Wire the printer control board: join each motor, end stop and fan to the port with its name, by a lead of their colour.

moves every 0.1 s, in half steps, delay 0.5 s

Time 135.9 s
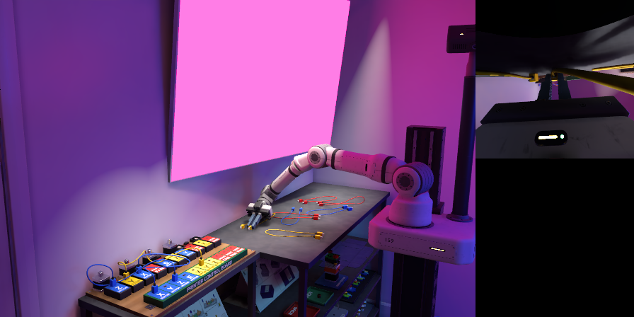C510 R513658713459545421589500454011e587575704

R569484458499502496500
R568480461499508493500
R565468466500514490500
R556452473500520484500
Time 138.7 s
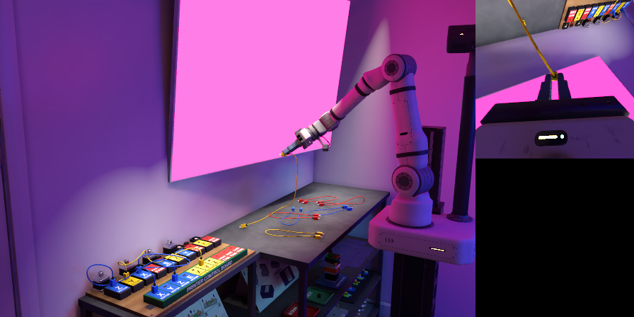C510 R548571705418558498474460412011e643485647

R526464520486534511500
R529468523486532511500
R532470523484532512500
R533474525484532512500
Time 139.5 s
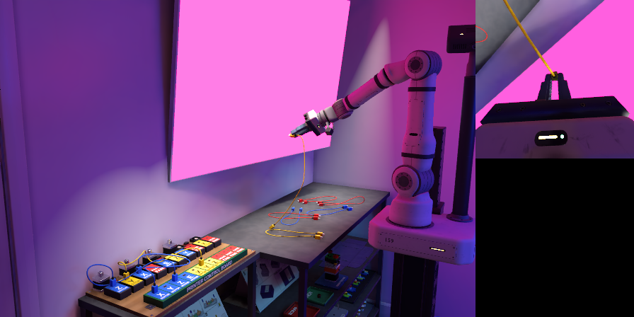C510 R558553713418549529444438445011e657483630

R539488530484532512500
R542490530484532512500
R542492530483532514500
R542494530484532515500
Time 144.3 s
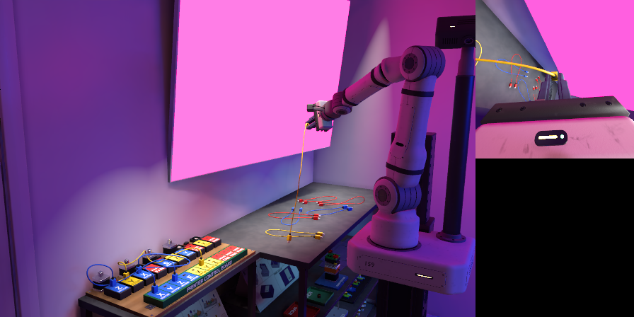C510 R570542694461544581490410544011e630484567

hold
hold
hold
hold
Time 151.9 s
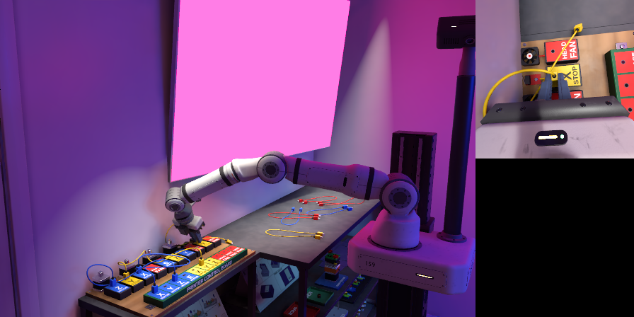C510 R461650651529583548585501447011e527567603

hold
hold
hold
hold
hold
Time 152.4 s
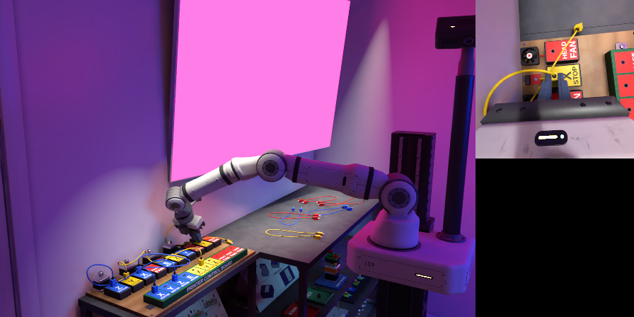C510 R461650651529584546585500447011e528565603

hold
hold
R496482488499492496500
R493460475498482491500
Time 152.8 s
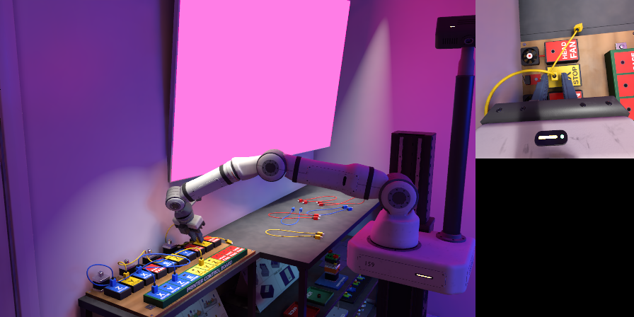C510 R461649651529584546585500447025e528565603

R493438462497474487500
R502430460495472484500
R523428468488476479500
R548430480484480474500
R562432488482484471500
R565434489481486469500
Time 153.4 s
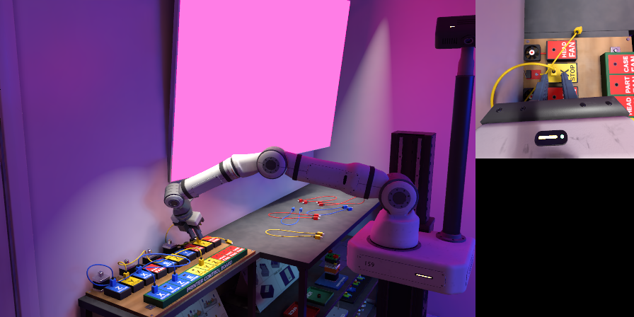C510 R459644648528583548589496455025e528562601

R564438490480484472500
R562442491479482473500
R562446491477482475500
R558454492478480476500
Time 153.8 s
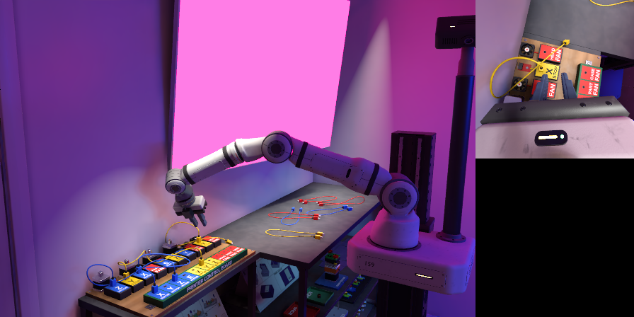C510 R466629642533582546593477473025e531549598

R552460494478478479500
R549466494479476481500
R543472496481474482500
R539478497481472482500
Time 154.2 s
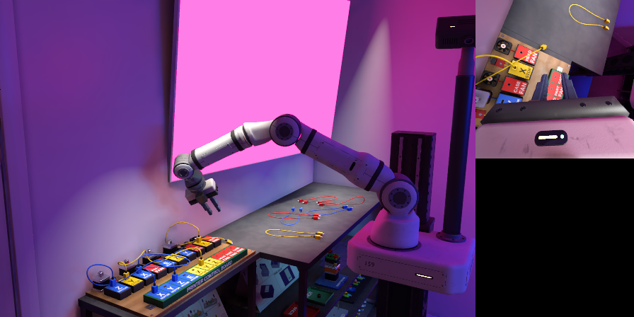C510 R480615639545581539589456490025e537535598

R534484498480472485500
R532490498482472487500
R528496500484470487500
R524500501486468488500
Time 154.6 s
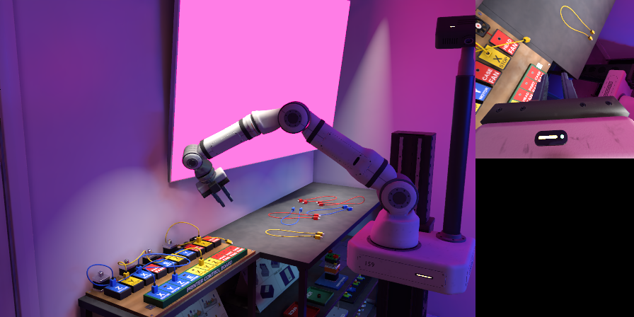C510 R491607638550579534581443513025e544525598

R518504501486468488500
R517508502486470488500
R517514505486470488500
R513514507486468488500
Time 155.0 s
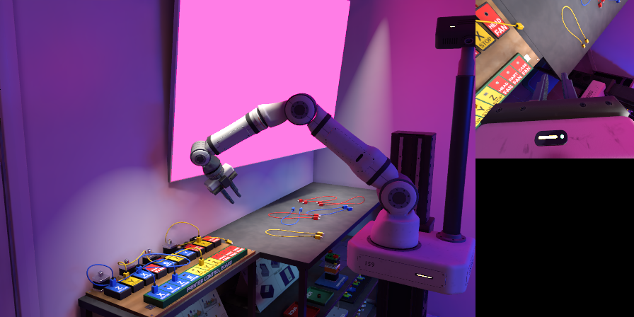C510 R498604638551579534569438538025e549518598

R512518508484468490500
R509522511484468490500
R507528515484468490500
R505532516484468490500
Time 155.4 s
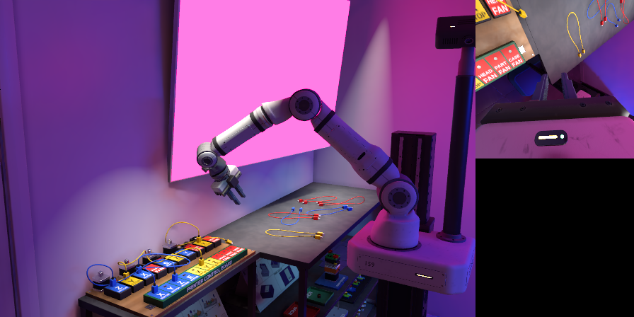C510 R502606638550578538552438559025e552515597

R502536519484468490500
R499540521483468488500
R494548528481470489500
R489554532483470491500
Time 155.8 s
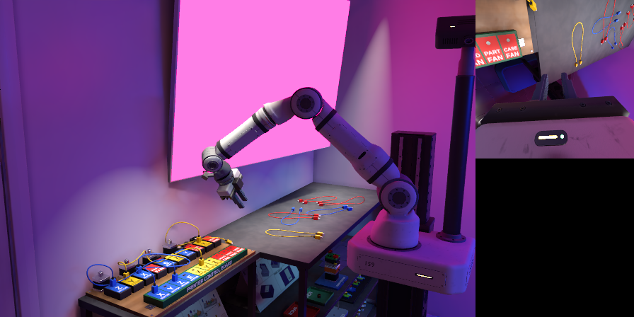C510 R504610640547579540531443576025e554513597

R486560534483468491500
R483566537481468492500
R480568539481468492500
R478566540483470491500
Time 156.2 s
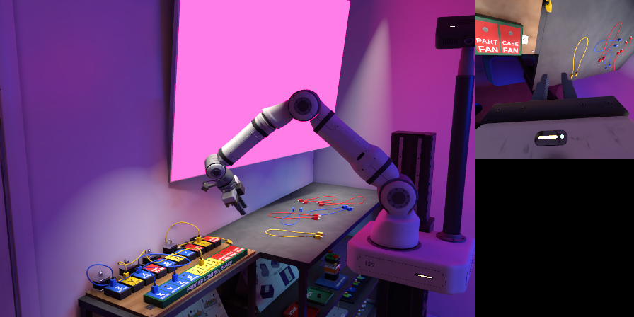C510 R505618644544580541507452588025e552515600

R473560537484470487500
R469552535485472481500
R467540532488476476500
R464530526492480473500
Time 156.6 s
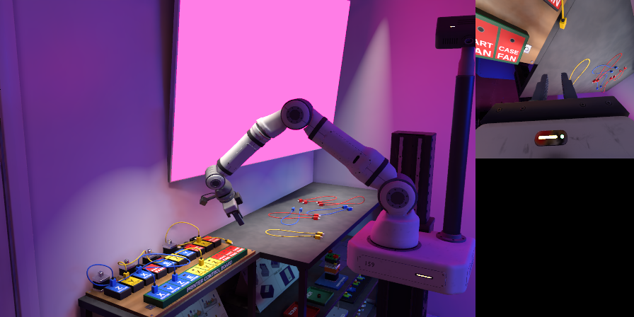C510 R502632652540583539483465592025e547523605

R464518519494486474500
R466508515496492475500
R469504512494494479500
R475508510495496484500
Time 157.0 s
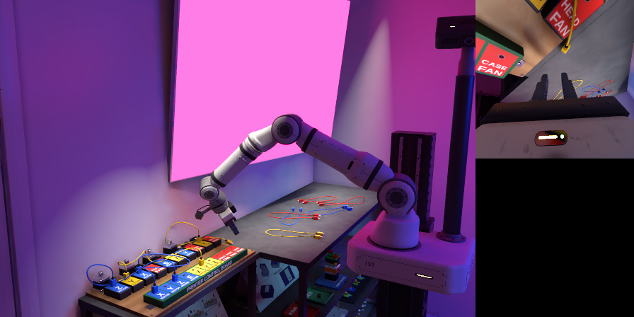C510 R496644660542583537460480589025e541536611

R481512508496498488500
R488516504499500493500
R495510504500500497500
R498504501
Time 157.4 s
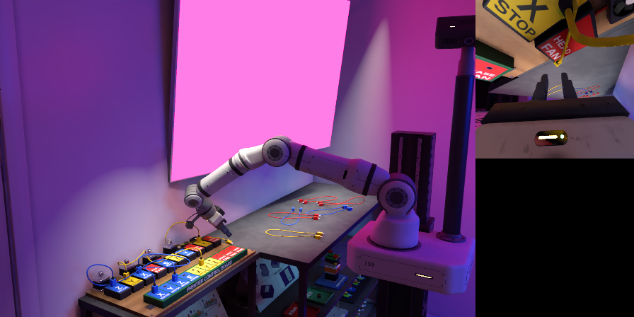C510 R488648664554575537449494586025e533555614

hold
hold
R505498503495502507500
R511498504491502515500
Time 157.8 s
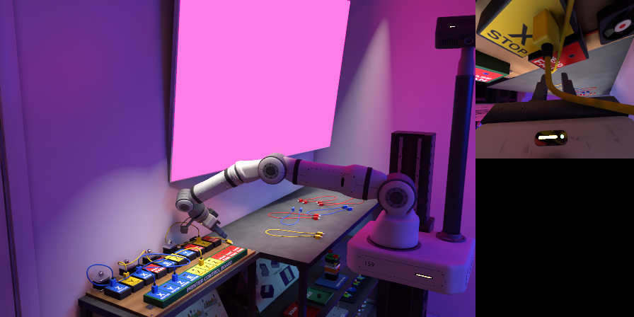C510 R485650666559572536448500586025e530570615

R515498509488502520500
R516500508487504523500
R516500510484504525500
R516500508484504525500
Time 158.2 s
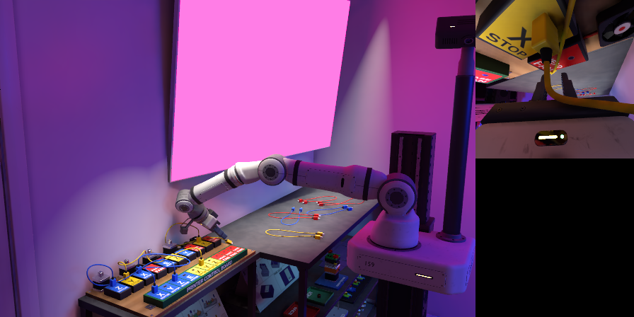C510 R485651666559572536448500585025e530571615

R513512507489504519500
R508526504494502512500
R504530502497500505500
R501524502
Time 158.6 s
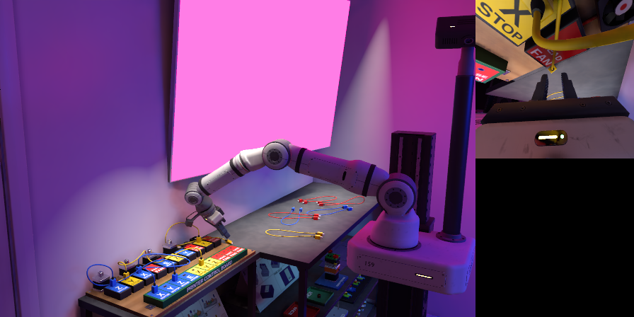C510 R488651667548583528450500587025e534558618

R500514500
hold
hold
hold
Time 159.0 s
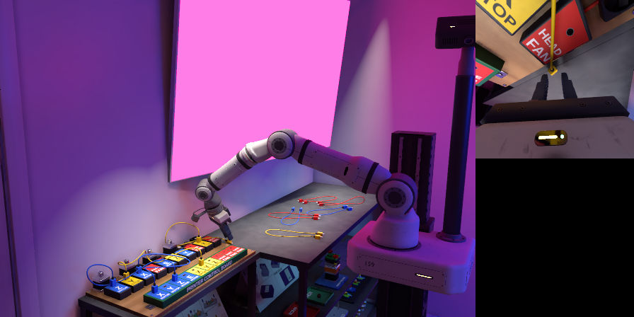C510 R490654669537590521452500588025e538550622

hold
hold
R500500500500500500475
hold
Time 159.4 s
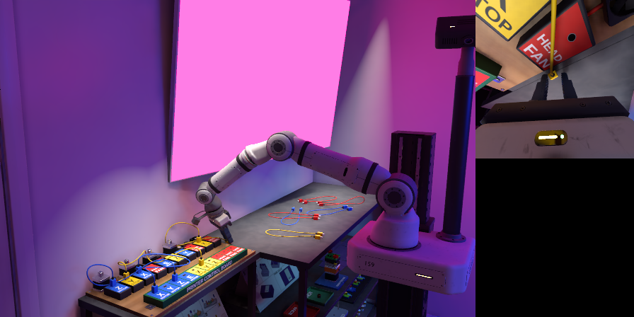C510 R490657669537591520452500588025e538551622

hold
hold
hold
hold
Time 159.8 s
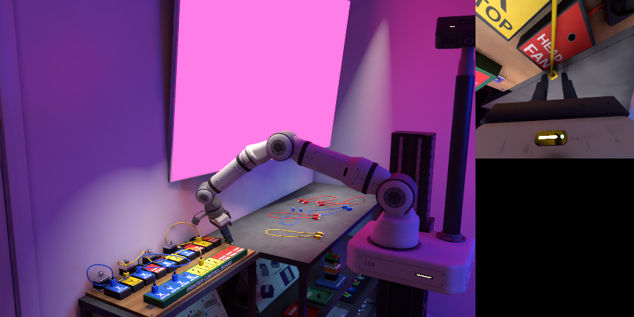C510 R490657669537591520452500587025e538551622

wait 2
R509474495503494500500
R520446489506490501500
R527420479507496505500
R531408468507506509500
R531402462508518514500
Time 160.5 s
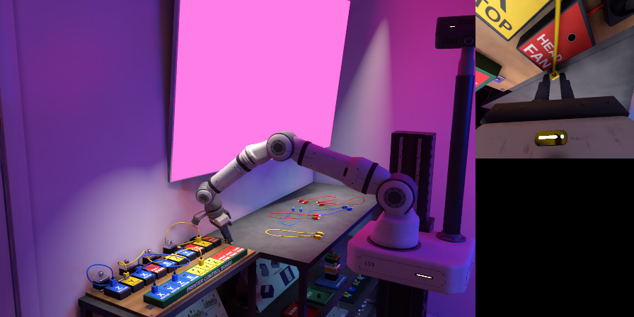C510 R490657669537591520452500587018e538552622

R532404457505526516500
R529406453505530519500
R525410452506532521500
R522416447506532521500
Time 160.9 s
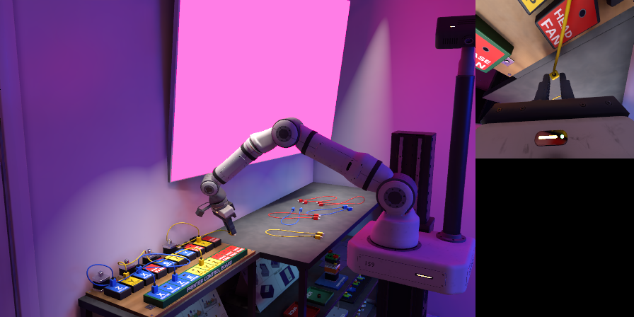C510 R494644665534591525449495586018e542539619

R518426445506530521500
R509434441507528522500
R504442435507528522500
R499452429507530522500
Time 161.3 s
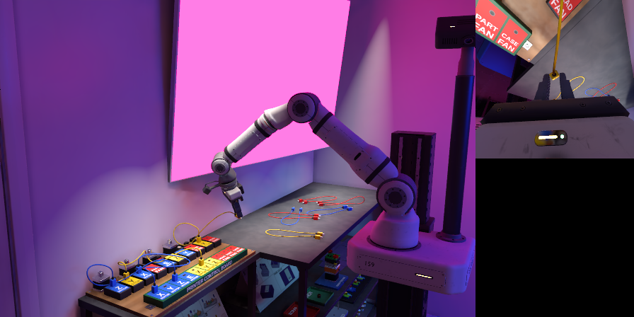C510 R501624656526593525467485593018e554518611

R493460424507530525500
R484470418507528525500
R479480412507528525500
R472492407506528523500
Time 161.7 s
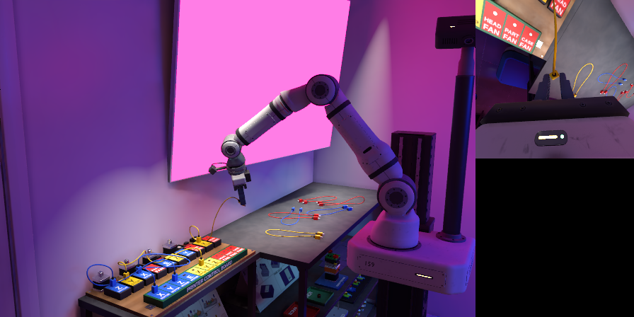C510 R504608644516595526492476597018e567503602

R467498404504528525500
R464506403503528526500
R460512409501528527500
R458518418501528527500
